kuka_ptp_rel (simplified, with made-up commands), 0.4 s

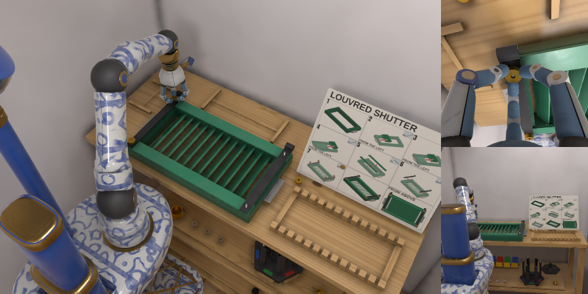R joints -35 30 -22 88 13 64 142, 534 162 73, 0 0 -100, -68 -74 -1, 19, tips 0 -18 145, 13 9 145, -17 7 146. Torso joints 459. Base. Camera -328 -629 1220, 51 36 -78, 54 -84 -3

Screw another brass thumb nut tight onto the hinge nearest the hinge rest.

PTP_REL {A1 5.23, A2 -1.16, A3 7.79, A4 -0.55, A5 -4.80, A6 0.27, A7 -33.90}
GRIP(23.6)
SET_thumb({thumb_x 0.0, thumb_y -12.6, thumb_z 5.3})
SET_index({index_x 11.7, index_y 8.2, index_z 5.6})
SET_middle({middle_x -13.1, middle_y 8.7, middle_z 5.9})
